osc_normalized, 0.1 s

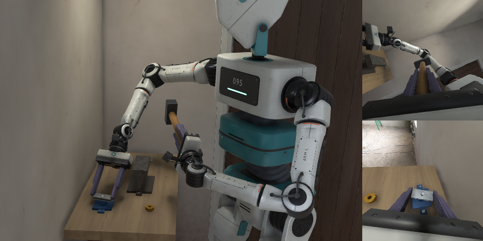R 507 -279 789, 52 47 -71, 67 -74 1, 69. L 294 -121 1046, -31 -92 22, -11 26 96, 25. Base. Camera 1114 1181 1533, -52 -81 -28, -85 53 4

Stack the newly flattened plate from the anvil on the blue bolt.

[0.000, 0.000, 0.000, 0.000, 0.000, 0.000, -0.26, 0.000, 0.000, 0.000, 0.000, 0.000, 0.000, 1.00, 0.000, 0.000, 0.000]
